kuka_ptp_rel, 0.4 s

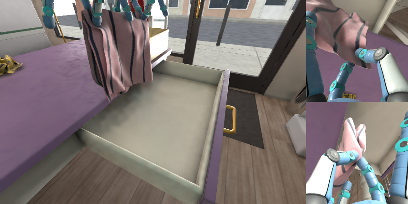R joints 101 31 -88 61 108 -85 -155, 563 -102 989, -1 1 -100, -91 -41 1, 0, tips 0 -6 120, 84 0 118, 0 7 120, -76 0 122. L joints 88 20 -59 75 83 -103 95, 480 7 994, 1 1 -100, -92 -40 -1, 0, tips 0 6 121, 75 0 122, 0 -7 121, -76 0 121. Torso joints 420. Base. Head -15 38. Camera 161 -23 1025, 76 -20 -62, -26 -97 0

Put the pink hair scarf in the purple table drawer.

R: PTP_REL {A1 1.11, A2 -5.27, A3 -1.01, A4 -6.22, A5 1.29, A6 -0.16, A7 -3.77}
L: PTP_REL {A1 -1.80, A2 3.44, A3 0.65, A4 4.20, A5 0.23, A6 -0.61, A7 3.50}
SET_torso({t1 1.1})
SET_base({forward 1.1, left 3.0, turn_left -2.90})
